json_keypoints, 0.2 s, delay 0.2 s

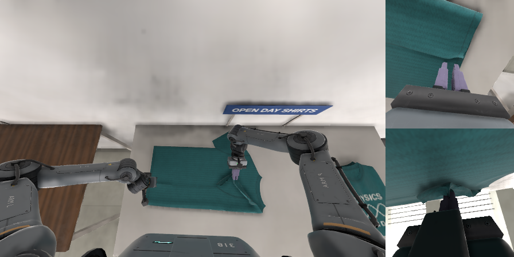R 243 -245 846, -76 -2 -64, 2 -100 1, 3. L 200 234 858, 1 0 -100, -3 100 0, 15. Base. Head 2 69. Camera 216 2 1678, 36 1 -93, 3 -100 0
{"right": {"points": [334.8, -242.8, 923.1, 242.7, -233.8, 845.8, 243.3, -257.0, 845.9]}, "left": {"points": [199.8, 234.1, 978.0, 200.0, 251.2, 857.9, 200.9, 216.2, 858.0]}, "base": [0.0, 0.0, 0.000], "head": [0.032, 1.200]}

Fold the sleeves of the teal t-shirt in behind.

{"right": {"points": [340.3, -244.2, 917.6, 246.3, -236.2, 842.7, 246.8, -256.2, 842.7]}, "left": {"points": [198.8, 232.1, 977.8, 198.5, 269.2, 857.7, 200.4, 194.2, 857.9]}, "base": [0.2, 0.0, 0.000]}
